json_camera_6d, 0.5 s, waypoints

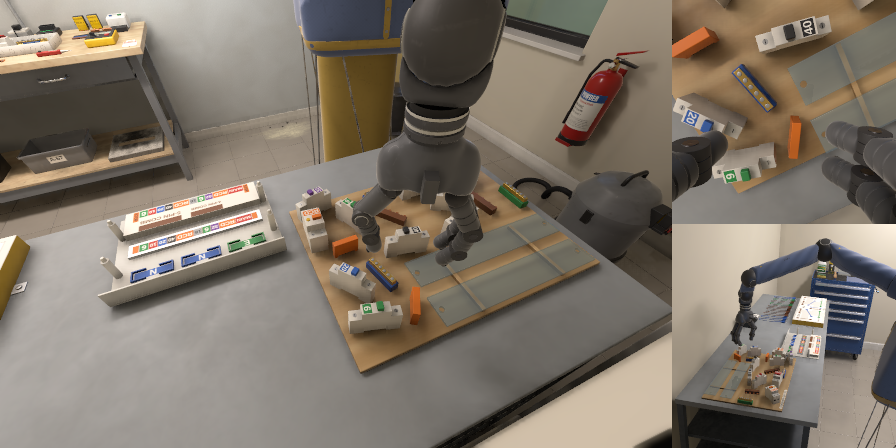R 111 28 433, 7 69 72, 99 6 -15, 75, tips 0 -56 177, 15 42 178, -15 42 178. Base. Camera 1337, -3 -70 -71
{"arm": {"position": [0.111, 0.028, 0.433], "rotation": [0.142, -0.718, 0.681, 0.988, 0.056, -0.147], "gripper": 0.075, "thumb": [0.000, -0.056, 0.177], "index": [0.015, 0.042, 0.178], "middle": [-0.015, 0.042, 0.178]}, "base": [0.000, 0.000, 0.000]}

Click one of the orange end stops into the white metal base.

{"arm": {"position": [0.129, 0.078, 0.439], "rotation": [0.160, -0.704, 0.692, 0.985, 0.063, -0.163], "gripper": 0.038, "thumb": [0.000, -0.034, 0.177], "index": [0.015, 0.026, 0.178], "middle": [-0.015, 0.026, 0.178]}, "base": [0.000, 0.000, 0.000]}
